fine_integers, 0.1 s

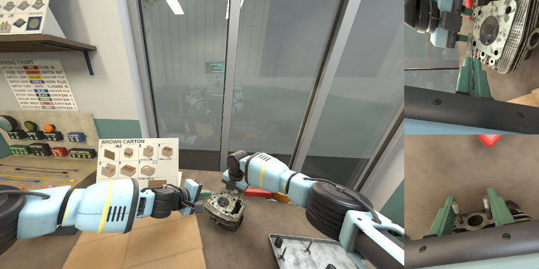R 664 -220 39, 1 2 -100, -73 -68 -2, 47. L 606 -85 134, 47 -75 -47, -31 35 -88, 1. Base. Head -7 23. Camera 204 -12 570, 91 -12 -39, -13 -99 0
66388,-22032,3872,-28599,12515,-89,4665,60561,-8508,13438,-7834,23685,-14628,85,0,0,0,-1286,4030

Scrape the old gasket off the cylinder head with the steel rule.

66420,-22114,3874,-28637,12606,-68,3663,56901,-5028,12190,-8078,24148,-14138,0,-6,4,5,-1268,4029
